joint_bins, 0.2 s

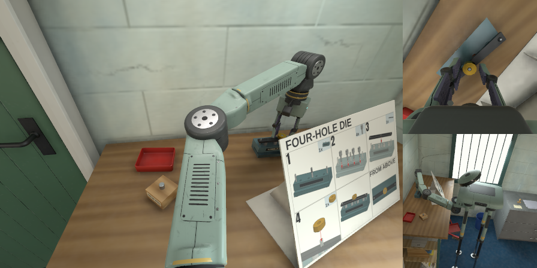R joints -4 104 80 63 82 105 156, 772 -298 969, 0 0 -100, -61 -79 0, 40. Torso joints 607. Base. Camera 244 1 1352, 81 1 -59, 1 -100 0

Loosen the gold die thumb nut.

128 128 128 127 128 128 128 0 128 128 128 128
